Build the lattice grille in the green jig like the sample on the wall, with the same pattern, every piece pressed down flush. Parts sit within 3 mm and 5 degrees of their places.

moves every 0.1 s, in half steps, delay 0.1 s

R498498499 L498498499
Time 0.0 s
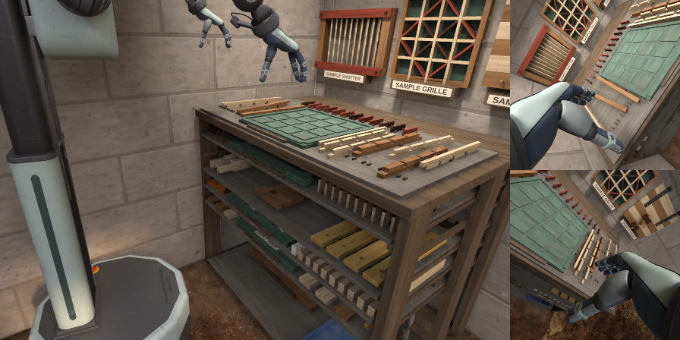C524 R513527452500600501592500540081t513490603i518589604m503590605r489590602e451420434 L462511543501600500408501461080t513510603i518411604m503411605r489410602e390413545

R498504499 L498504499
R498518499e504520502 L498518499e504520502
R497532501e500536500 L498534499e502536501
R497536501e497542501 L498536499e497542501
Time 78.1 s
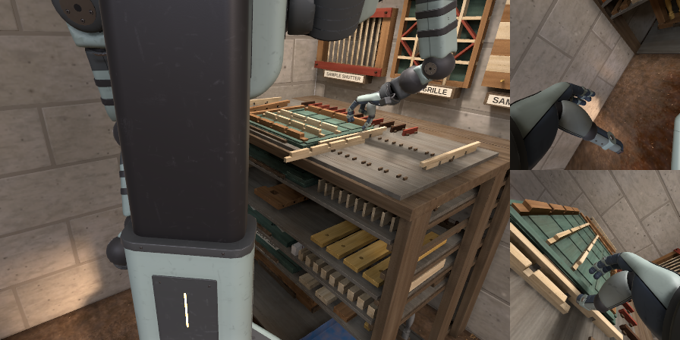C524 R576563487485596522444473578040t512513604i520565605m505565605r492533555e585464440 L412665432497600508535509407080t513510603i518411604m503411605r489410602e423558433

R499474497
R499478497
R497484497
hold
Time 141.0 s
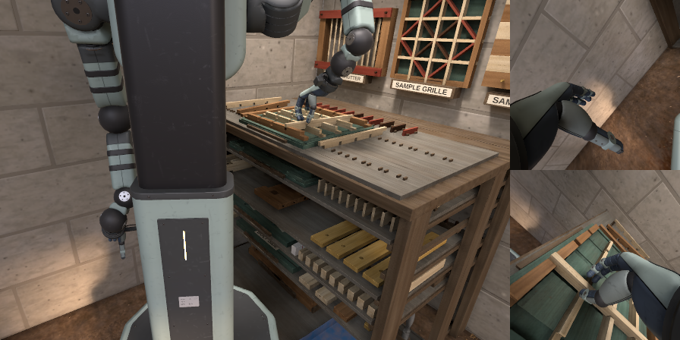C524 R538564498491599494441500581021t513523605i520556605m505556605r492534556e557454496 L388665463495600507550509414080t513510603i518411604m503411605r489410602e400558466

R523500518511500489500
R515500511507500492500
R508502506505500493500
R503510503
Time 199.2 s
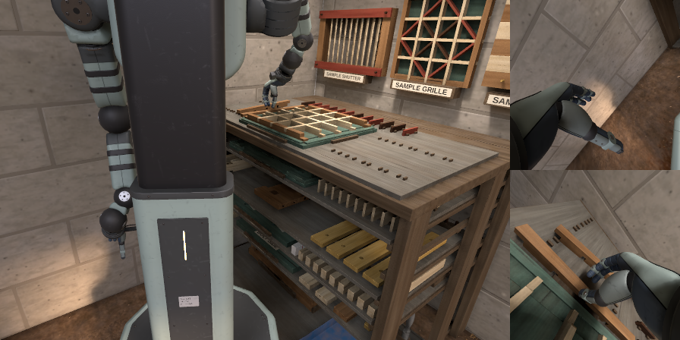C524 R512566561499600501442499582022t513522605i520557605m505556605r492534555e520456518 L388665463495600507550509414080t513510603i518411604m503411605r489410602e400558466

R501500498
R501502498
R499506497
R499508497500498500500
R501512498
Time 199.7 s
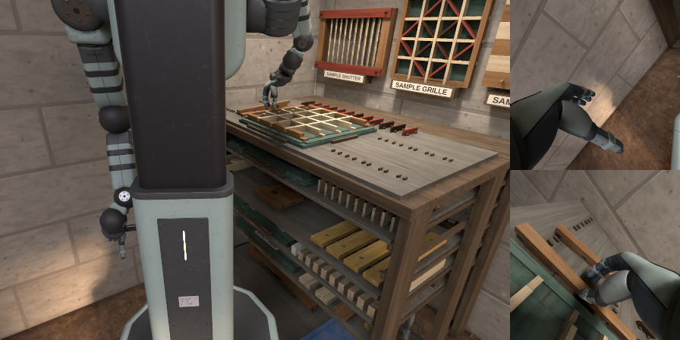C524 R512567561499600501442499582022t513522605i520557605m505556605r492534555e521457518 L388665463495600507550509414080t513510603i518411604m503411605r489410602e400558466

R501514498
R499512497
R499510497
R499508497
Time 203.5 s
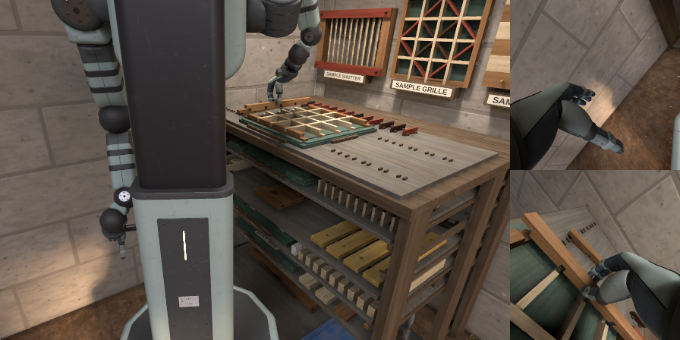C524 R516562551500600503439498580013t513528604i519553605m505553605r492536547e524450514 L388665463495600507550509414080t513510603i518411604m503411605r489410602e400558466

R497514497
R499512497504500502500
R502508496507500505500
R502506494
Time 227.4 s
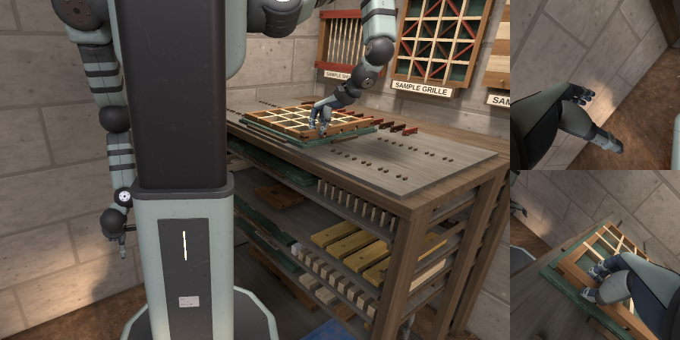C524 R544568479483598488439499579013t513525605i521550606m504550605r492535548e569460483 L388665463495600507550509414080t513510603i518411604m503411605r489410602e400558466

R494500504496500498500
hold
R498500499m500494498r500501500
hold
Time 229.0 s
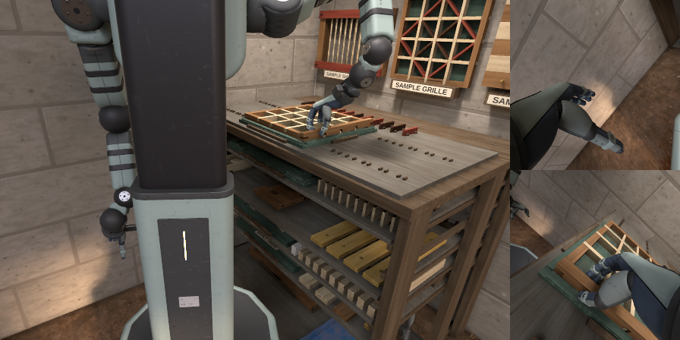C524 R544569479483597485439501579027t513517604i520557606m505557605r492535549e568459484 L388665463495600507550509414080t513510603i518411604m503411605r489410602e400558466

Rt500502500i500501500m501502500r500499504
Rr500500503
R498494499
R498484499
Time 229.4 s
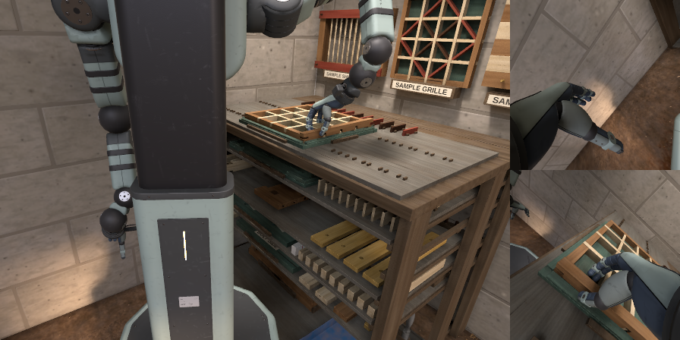C524 R544569479483597485439501579029t513518604i520560605m505560605r492534554e568459484 L388665463495600507550509414080t513510603i518411604m503411605r489410602e400558466

R504478502501502498500r500500501
R516476509503502497500
R534482523504502495500
R555492535505502493500
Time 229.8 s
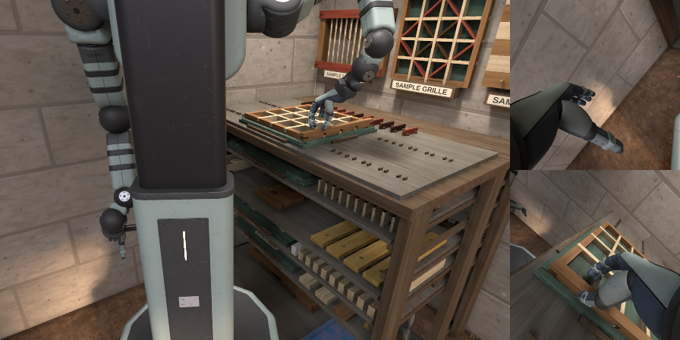C524 R546564481485598487440501580029t513519604i520560605m506560605r492534555e566456485 L388665463495600507550509414080t513510603i518411604m503411605r489410602e400558466

R568496545507502492500
R576498551510502491500
R578498552508502490500
R580498552509502489500
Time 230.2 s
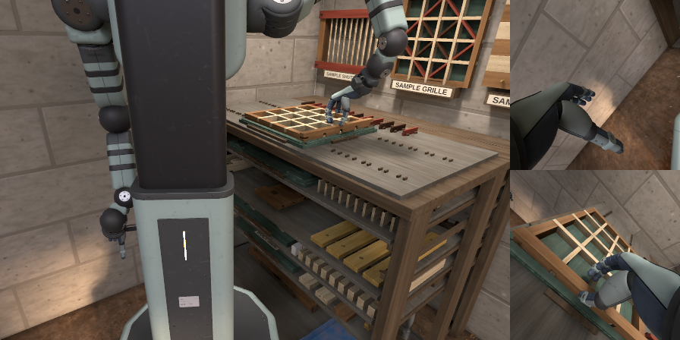C524 R562564492490599492441500581029t513519604i520560605m506560605r492534556e566455484 L388665463495600507550509414080t513510603i518411604m503411605r489410602e400558466

R576498551509502489500
R572498547508502490500
R560502538507502492500e517516481
R544508529505502493500
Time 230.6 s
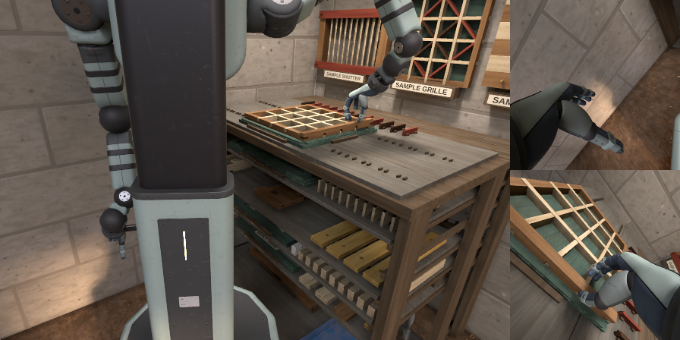C524 R580564503498600498442500582029t513519604i520560605m506560605r492534556e569457481 L388665463495600507550509414080t513510603i518411604m503411605r489410602e400558466

R525512517504502495500
R508518506
R498516499
hold
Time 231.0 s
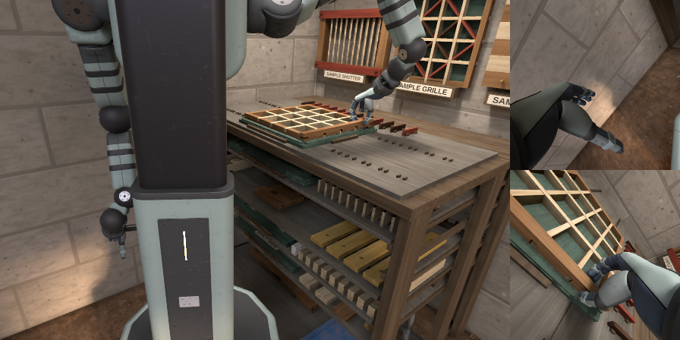C524 R585567507500600500443500582029t513519604i520560605m506560605r492534556e572461478 L388665463495600507550509414080t513510603i518411604m503411605r489410602e400558466

hold
R499498497
hold
R499498497t500503500i500497500m500497500
R500496496498500499500t500504500i500495500m500495500
R500496494t500504500i500495500
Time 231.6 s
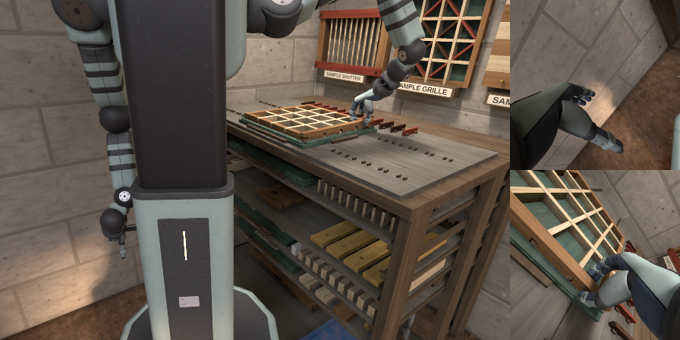C524 R585568507500600501443500582027t513519604i520559605m506559605r492534556e572462478 L388665463495600507550509414080t513510603i518411604m503411605r489410602e400558466

R500498496t500504500i500495500m500495500
Rt500504500i500495500m500495500
Ri500495500m500495500
R498498499500498500500t500499500i500499500m500499500
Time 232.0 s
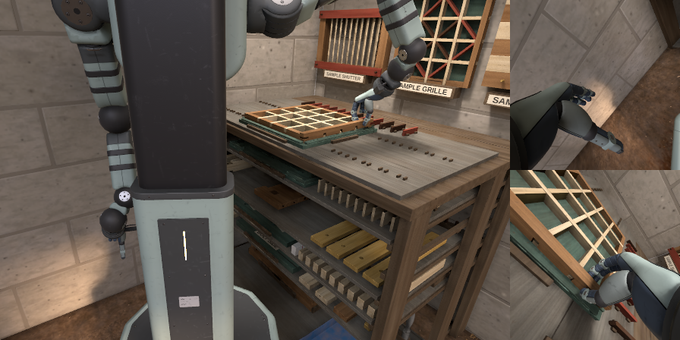C524 R585568506500600500443500582017t513524604i520553606m506553605r492534556e572462479 L388665463495600507550509414080t513510603i518411604m503411605r489410602e400558466

R497496501499498502500t500507498i499496498m499497498r500500499
R497498503499498502500t501515495i498493497m499494497r500500497
R494498504498498499500t502520493i498491497m499492496
R494498504498498499500m500493497
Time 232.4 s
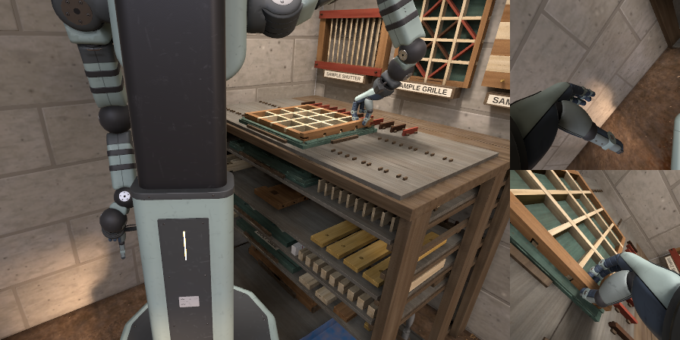C524 R585568507499600499442500581014t513524604i520551605m505551605r492534554e572462479 L388665463495600507550509414080t513510603i518411604m503411605r489410602e400558466

R494500504m500493497r500500498
R496500505r500500498
R497502503t501519493r500500498
R497504501r500500498
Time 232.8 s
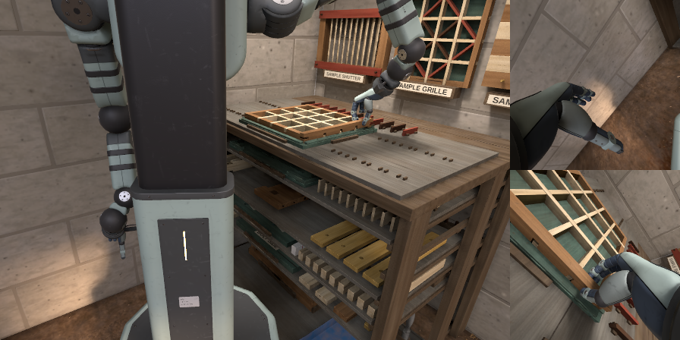C524 R585568507500600498441502581013t513524604i519550605m505550604r492534551e571462479 L388665463495600507550509414080t513510603i518411604m503411605r489410602e400558466

R497506501500500500500
R497506501r500500498
hold
hold
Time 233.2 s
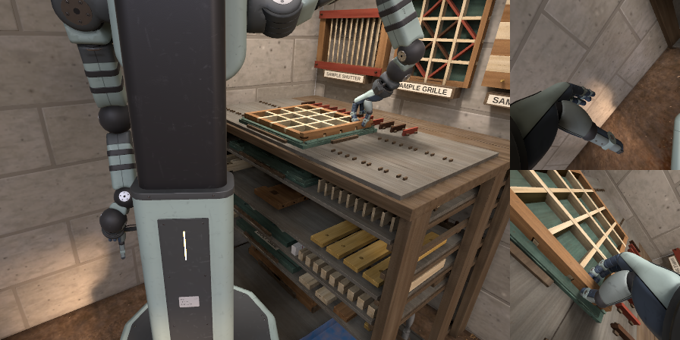C524 R585569507500600497441502581013t513525604i519550605m505550604r492534549e572463479 L388665463495600507550509414080t513510603i518411604m503411605r489410602e400558466

R497496501501496503500t502523491i499490496m500492496r500501499
R497494501503492503500t504534483i498484493m499486493
R497494503505492504500t504537480i497482492m499484492
R494494504507494505500t504538479i497481492m499483492r499501499
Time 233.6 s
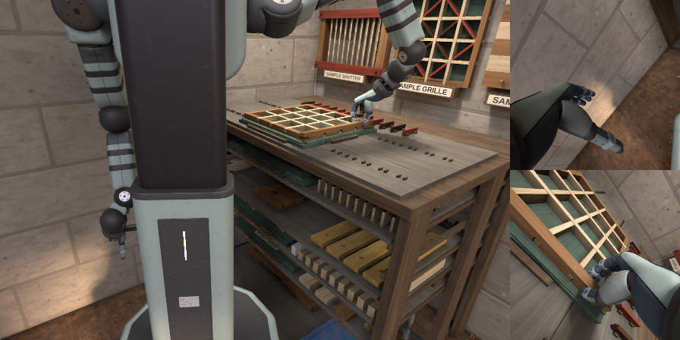C524 R585569507498600498439501579012t513525604i520550605m505550604r492535548e572463479 L388665463495600507550509414080t513510603i518411604m503411605r489410602e400558466

R495496507509498504500
Ri503481491m501484491
R495500507500500500500i503481491
R496502505497502497500
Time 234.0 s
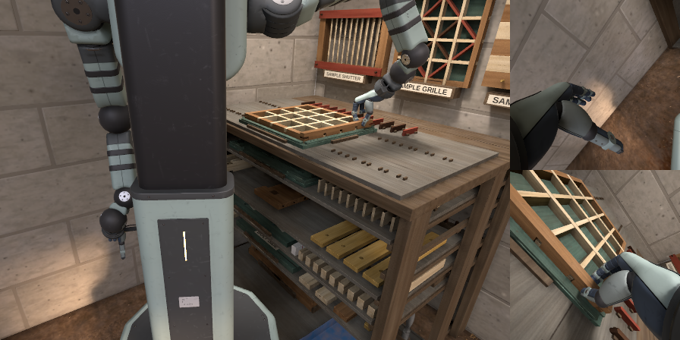C524 R585568507496600502438496578011t512525604i514549605m504549605r491536547e573465477 L388665463495600507550509414080t513510603i518411604m503411605r489410602e400558466

R495502502495502496500t503539479i500482492
R494502500495502496500
R496506500
R497508501
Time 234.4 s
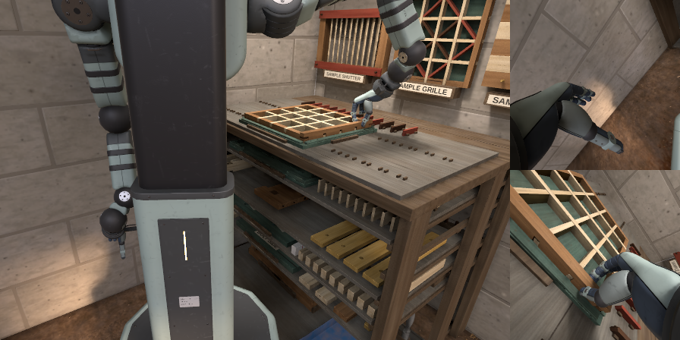C524 R585569507499600498439501579011t514525604i516549605m507548604r491536547e572463479 L388665463495600507550509414080t513510603i518411604m503411605r489410602e400558466

hold
hold
hold
R498500499507498505500
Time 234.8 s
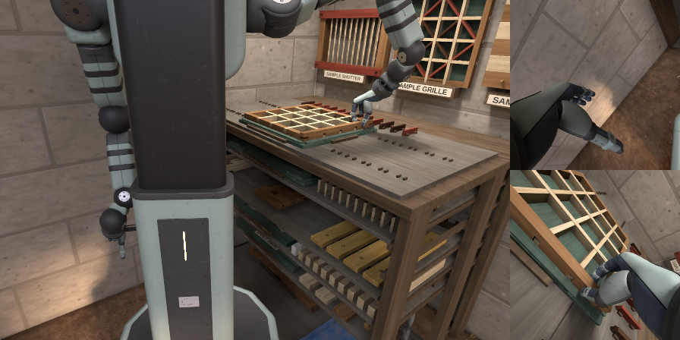C524 R584569507499600498439501579011t513525604i515549605m507548604r491536547e572464479 L388665463495600507550509414080t513510603i518411604m503411605r489410602e400558466

R499494497513496510500
R498494499516496513500
R498494499518496514500t502539478i501482491
R497496501517498511500
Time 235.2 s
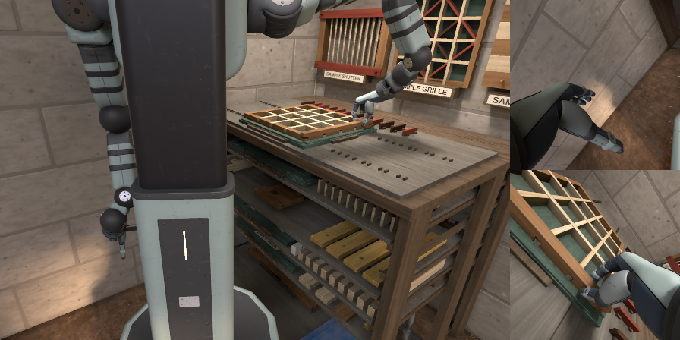C524 R585568507492599506437490577011t513525604i515549605m507549604r491536547e575467475 L388665463495600507550509414080t513510603i518411604m503411605r489410602e400558466

R496500500514500508500i499483492
R496500500i495487494
R496502500500500500500
R497504503493500495500i498483493
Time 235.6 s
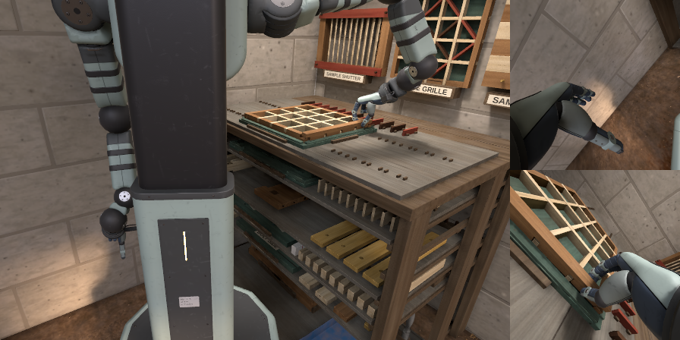C524 R585568507487598514438481576012t513525604i519550605m508549604r491536547e578471471 L388665463495600507550509414080t513510603i518411604m503411605r489410602e400558466

R497506503490500492500
R497508503489500491500
R497510501487500490500t503538479i500481491m497483490
hold
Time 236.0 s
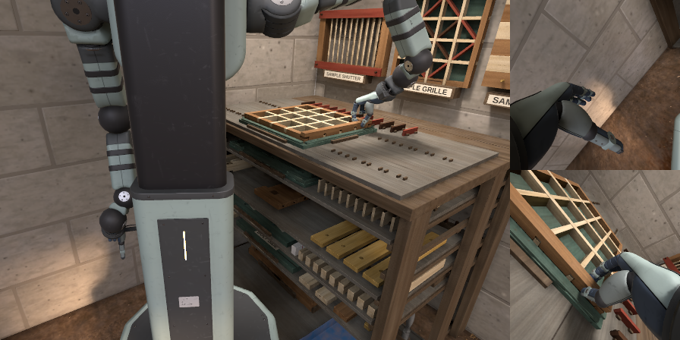C524 R584569507493600506437491577012t512525604i516550605m507549605r491536547e576468474 L388665463495600507550509414080t513510603i518411604m503411605r489410602e400558466

R500502500497500497500
R500502500m500485492
hold
hold
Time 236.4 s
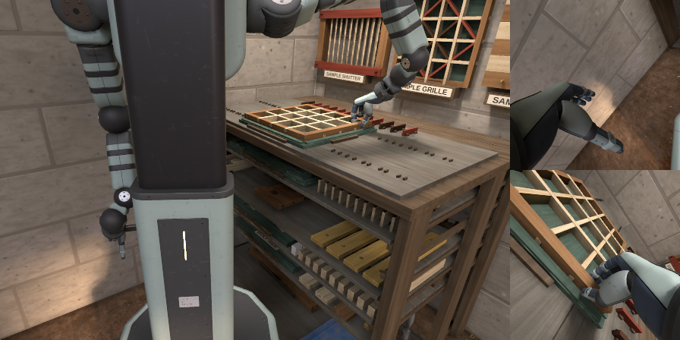C524 R584570507495600503437494577011t511525604i516550605m501549604r491536547e575467476 L388665463495600507550509414080t513510603i518411604m503411605r489410602e400558466

R500498500m504487494
R499496502t502530487i501484493m504490495
R499496502t500511497i501495498m501496498
Rt499500500i499500500m497499500
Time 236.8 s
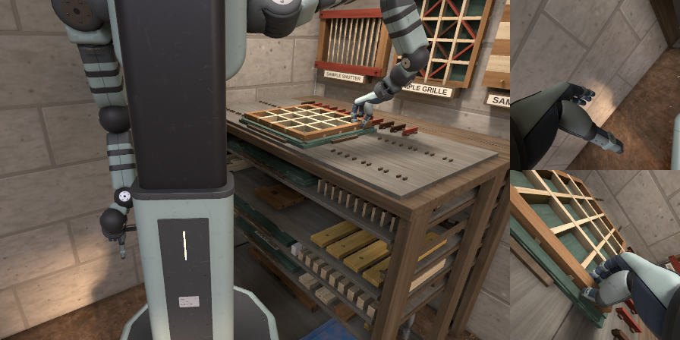C524 R584570508495600503437494578012t512525604i518550605m503549605r491536547e574467476 L388665463495600507550509414080t513510603i518411604m503411605r489410602e400558466

Rt499500500i498501500m497500500
Rt499500499m498501499
Ri499501500m499501499
Rt500499499i500503500m500504500r500499502
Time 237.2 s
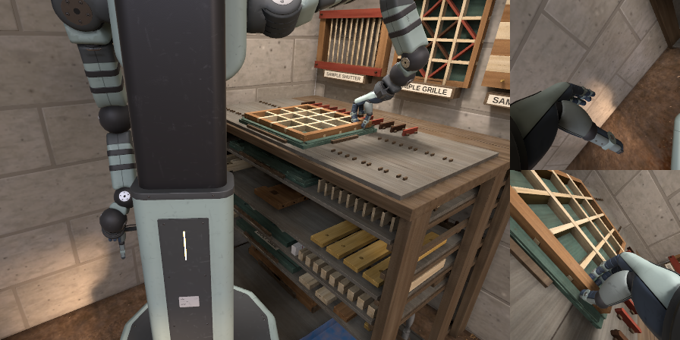C524 R584569508495600503437494578016t511522604i516551605m500550604r491536547e574466477 L388665463495600507550509414080t513510603i518411604m503411605r489410602e400558466

Rt500496500i501507500m501508501r500499504
Rt501495500i503507500m503507501r500499504
Rt501497500r501499505
R499496497t501500500i503502500m503502500r501499504
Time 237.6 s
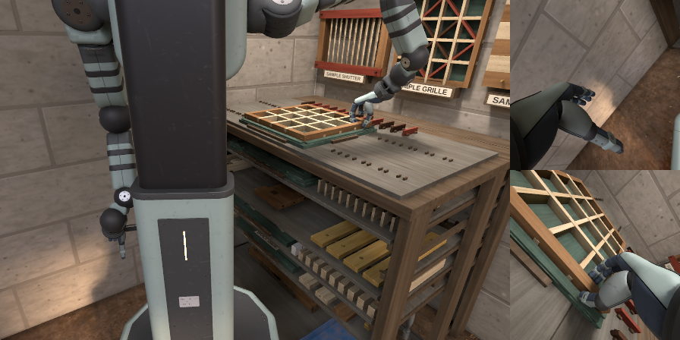C524 R584569508495600503437494578027t512518604i518558605m501558605r491535551e574466477 L388665463495600507550509414080t513510603i518411604m503411605r489410602e400558466

R499488497m503501500r500499503
R497480497t500501501r500500502
R488472493
R474470489499500497500
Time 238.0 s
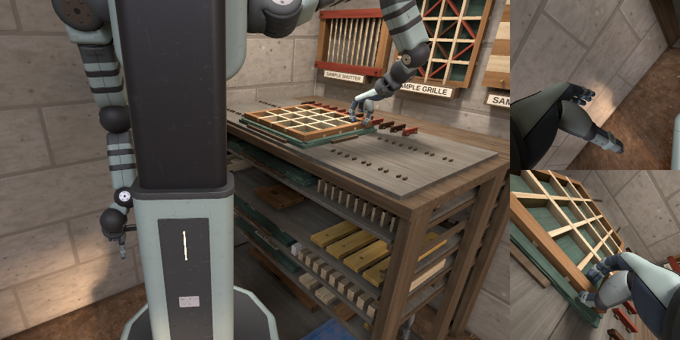C524 R584567508495600503437494578028t512519604i520559605m505559605r492534555e574465477 L388665463495600507550509414080t513510603i518411604m503411605r489410602e400558466

R454480481497500497500e477460514
R436492476497500497500m500501500
R434496475498500495500
R443498476498500495500
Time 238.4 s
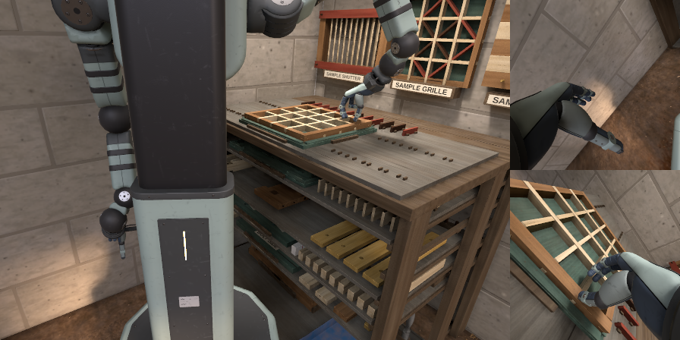C524 R573563504498600502437497578028t512519605i520559605m505559605r492534555e569457480 L388665463495600507550509414080t513510603i518411604m503411605r489410602e400558466

R456500482497500497500
R469502487
R484506491
R495510496
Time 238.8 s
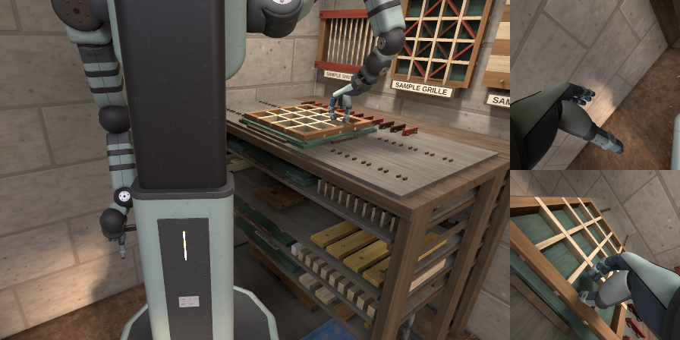C524 R565564501500600500437500578028t512519605i520559605m505560605r492534555e565453484 L388665463495600507550509414080t513510603i518411604m503411605r489410602e400558466

R498516499
R497518501
R498520499
R498528499
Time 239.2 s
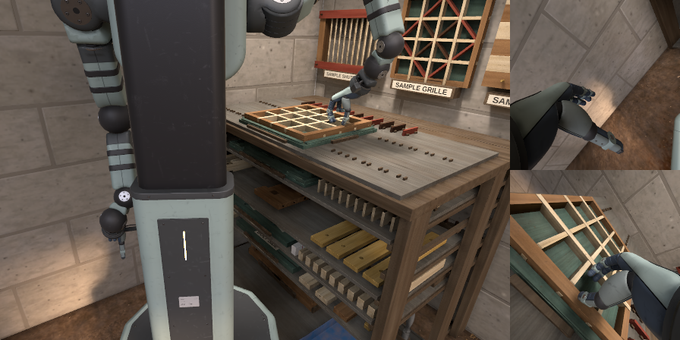C524 R564566501500600500437500578029t512518605i520559605m505560605r492534555e566455484 L388665463495600507550509414080t513510603i518411604m503411605r489410602e400558466

R501530498t501502500
Rt502504500
hold
Rt503505501
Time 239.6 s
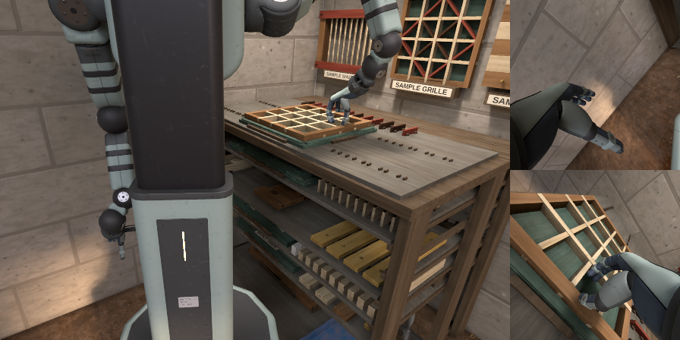C524 R564566501502600499437502577031t511516604i520559605m505560605r492534555e566455485 L388665463496600507550509414080t513510603i518411604m503411605r489410602e400558466

R503526499t503505501
R504502502500500500500t503503501i500502500m500502500
hold
Ri500502500
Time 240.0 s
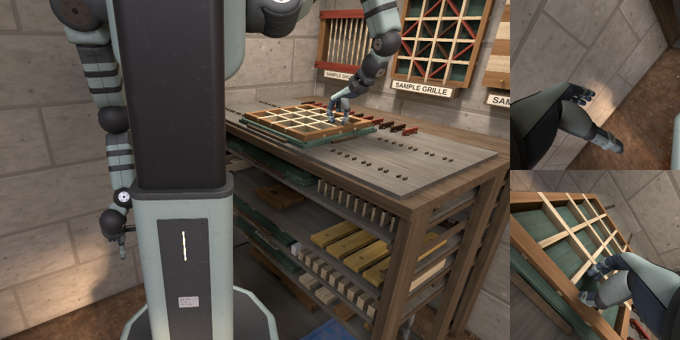C524 R565566501503600497437504577029t513519605i520560605m505561605r492534555e564454486 L388665463495600507550509414080t513510603i518411604m503411605r489410602e400558466

Rt500501500
Rt499500500 L499500497
R499500497t499504500i500497500m500497500
R498494499t499505500i500495500m500495500
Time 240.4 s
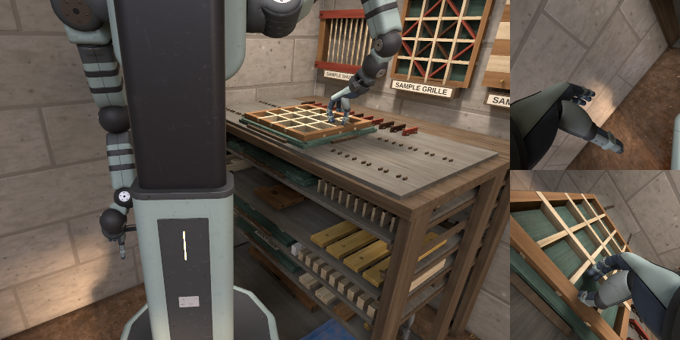C524 R565566501502600498437503577031t513518605i520561605m505562605r492534555e565454486 L388665463495600507550509414080t513510603i518411604m503411605r489410602e400558466

R503482503t499505500i500495500
R511470509t500504500i500495500m500495500
R524468516502502501500t500504499i500498500m500498500
R541474532t501515495i499493498m500493497r500500499
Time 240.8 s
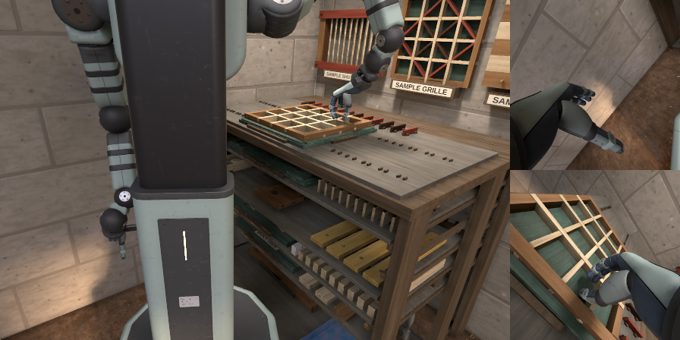C524 R567562503502600499437502578019t513524605i520555605m505556605r492534555e563452486 L388665463495600507550509414080t513510603i518411604m503411605r489410602e400558466

R557484545t500501500i500499500m500498500r500500501
R567494553501502503500t500506498i500496499m500497499r500500499
R572498557t499493502i501502501m500502501r500500501
R573498558502502501500m500501501
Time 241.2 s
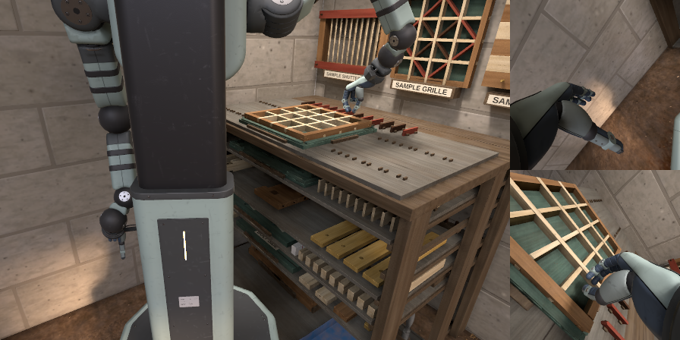C524 R580559514500600499438501578008t513531603i520551604m505552604r492534555e566454483 L388665463495600507550509414080t513510603i518411604m503411605r489410602e400558466

R573500560i500502501
R572502562502502501500
R567504558
R559510550
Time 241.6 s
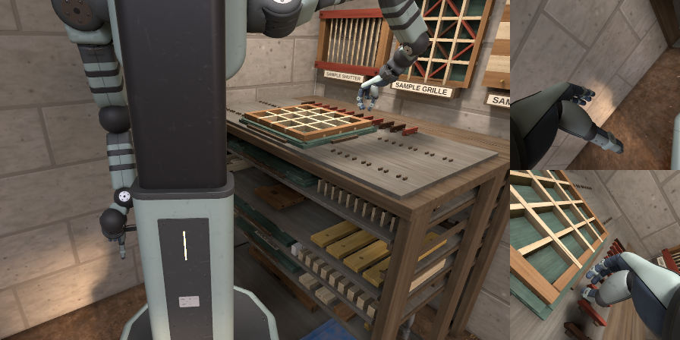C524 R597560527499600500439499579016t512525604i520554606m505553605r492534556e573466480 L388665463495600507550509414080t513510603i518411604m503411605r489410602e400558466

R547514543503502499500
R535518531
R522522524
R513522516
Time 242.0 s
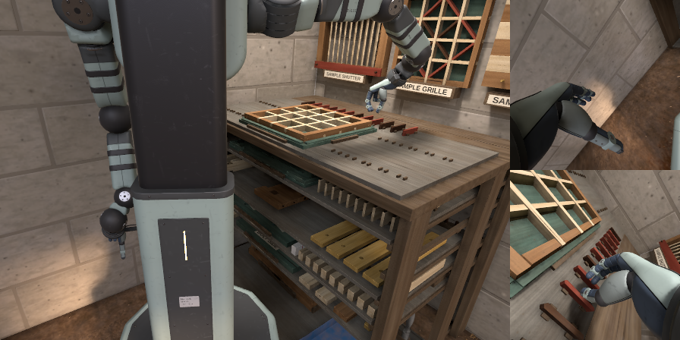C524 R607564535499600500441499580016t512525604i520553606m505553605r492534556e577482477 L388665463495600507550509414080t513510603i518411604m503411605r489410602e400558466

R505520509
R500514504
R497504501502500501500
hold
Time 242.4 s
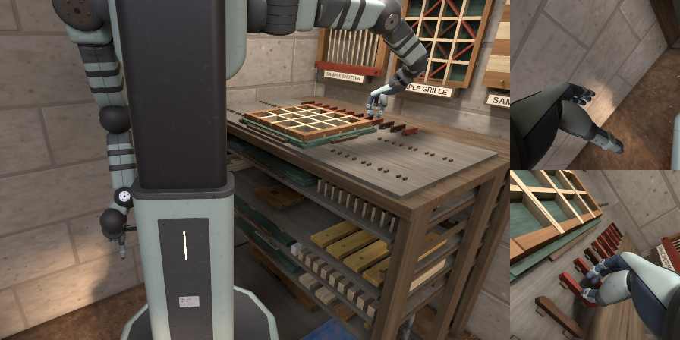C524 R609568537499600501441499581016t512525604i520553606m505553605r492534556e577489478 L388665463495600507550509414080t513510603i518411604m503411605r489410602e400558466

hold
hold
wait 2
R495496496
hold
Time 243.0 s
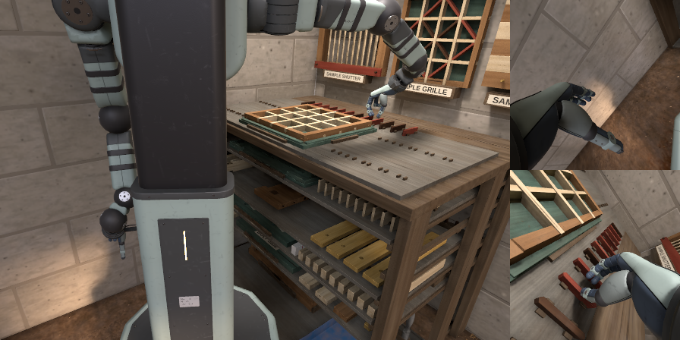C524 R609568537499600501441498581016t512525604i520553606m505553605r492534556e577489478 L388665463495600507550509414080t513510603i518411604m503411605r489410602e400558466

hold
hold
R501498492499502497500
R505502489
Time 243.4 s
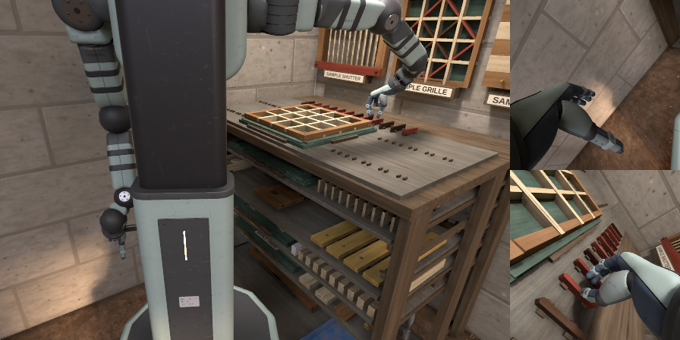C524 R609568537499600501441499581016t512525604i520553606m505553605r492534556e577489478 L388665463495600507550509414080t513510603i518411604m503411605r489410602e400558466

R504510491
R503520493501502498500t500502500i500497500m500498500
R500522494t500505500i500494500m500495500
R497516497500500500500i500494500m500495500
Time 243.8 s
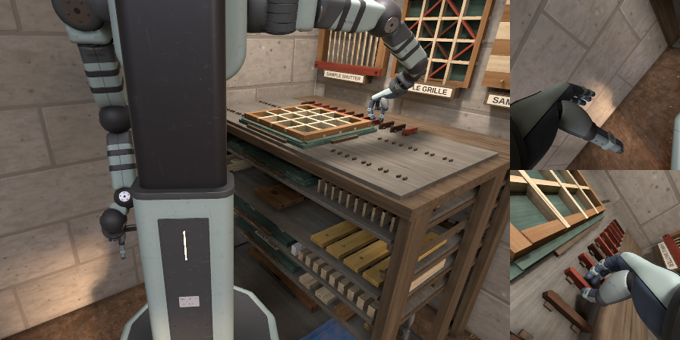C524 R610571535500600501442500582014t512526604i520552606m505552605r492534556e577491477 L388665463495600507550509414080t513510603i518411604m503411605r489410602e400558466

Rt500505500i500494500m500495500
R496500498t500504500i500494500m500495500
Rt500499500i500499499m500495500
Rt501505498i499496498m500498499r500500499
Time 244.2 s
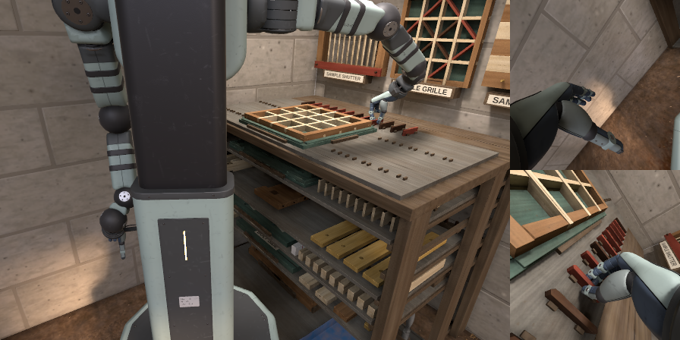C524 R611573535500600501442500582005t512529605i521547607m505547606r492534556e577493477 L388665463495600507550509414080t513510603i518411604m503411605r489410602e400558466

Rt502513495i498493497m500496497r500500498
Rt502521492i498490496m500493495r500500497
R497494497t502521492i498489496m499492495
R497486497r500500498
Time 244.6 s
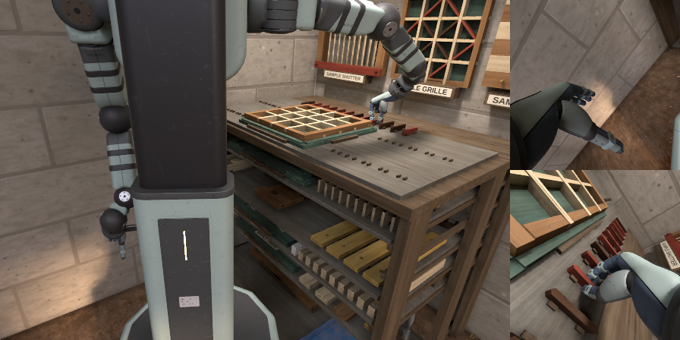C524 R611573535500600500442500582003t513531604i521546606m506546605r492534553e577493477 L388665463495600507550509414080t513510603i518411604m503411605r489410602e400558466

R497476497r500500498
R497460497t502519492i496489495r500500498
R500450496r500500498
R500446496
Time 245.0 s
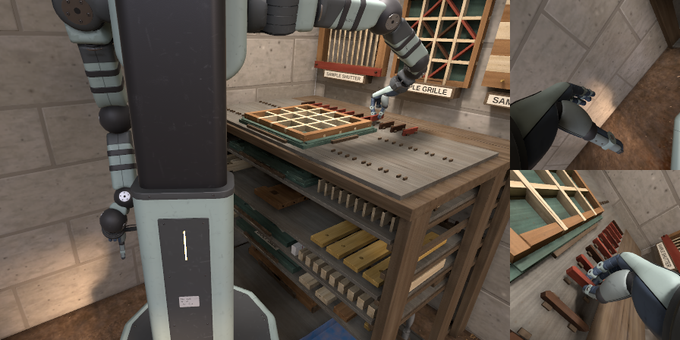C524 R610567536500600501442500581003t512531604i521545606m504547605r492534551e578489477 L388665463495600507550509414080t513510603i518411604m503411605r489410602e400558466

R498448495r500500498e500460494
R498458495e500466494
R498470495498502499500e498478499 Le499502502
R498484495r500501498
